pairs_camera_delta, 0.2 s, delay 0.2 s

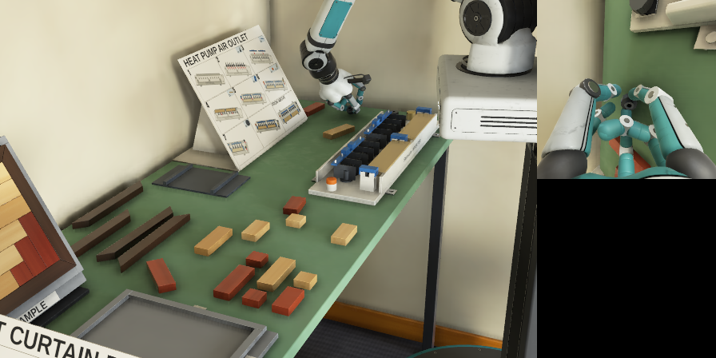R 237 -210 2131, 46 48 74, -82 54 16, 28, tips 0 -27 147, 17 -5 148, -12 -17 93, -11 14 148, -25 -8 147. Base. Camera 688, -3 -92 -40

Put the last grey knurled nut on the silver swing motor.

position x=-1 y=-2 z=+0 rotation rx=+17.2 ry=+4.9 rz=-13.8 grip=-15 thumb thumb_x=+0 thumb_y=+0 thumb_z=+0 index index_x=-8 index_y=+5 index_z=-4 middle middle_x=+0 middle_y=+0 middle_z=+0 ring ring_x=+7 ring_y=-7 ring_z=-4 little little_x=-1 little_y=+0 little_z=+1 | base forward=+0 left=+0 turn_left=+0.0
